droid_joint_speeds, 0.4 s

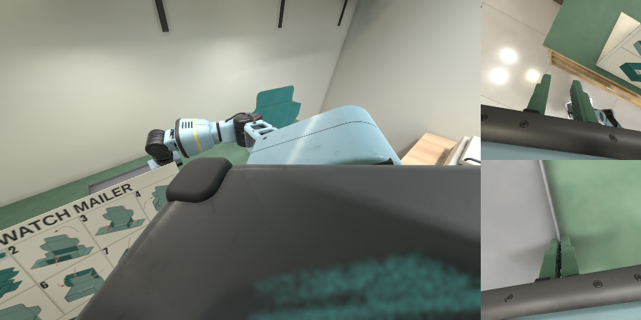R joints 73 62 -67 91 64 -79 -115, 508 -450 901, 17 -14 -98, -60 -80 1, 4. L joints 114 65 -92 130 80 -74 -135, 433 242 1080, 39 -16 -91, -38 -93 0, 30. Torso joints 486. Base. Head -73 41. Camera 79 -81 1417, 22 -72 -66, -96 -29 0

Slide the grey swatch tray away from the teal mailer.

[0.19, -0.42, -0.11, -0.26, -0.08, -0.11, 0.13, 1.00, 0.01, 0.00, 0.00, 0.00, 0.00, 0.00, 0.00, 0.73, -0.001, 0.000, 0.000, 0.000, 0.00, 0.00]
